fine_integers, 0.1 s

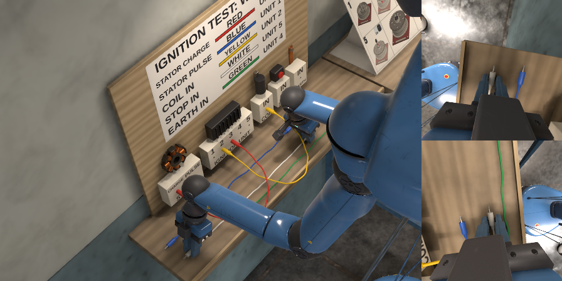R 504 -161 875, 1 -27 -96, -100 -2 0, 18. L 508 355 875, 1 27 -96, 100 -2 0, 18. Base. Camera -299 869 2397, 51 -41 -75, -73 -67 -12
50353,-16112,87539,20919,-20576,2921,1774,50798,35529,87544,-20921,-20591,-2924,1774,0,0,0

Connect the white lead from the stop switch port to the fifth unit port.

50290,-16075,87510,20925,-20578,2921,0,50820,35531,87516,-20926,-20591,-2931,0,-12,-7,-2
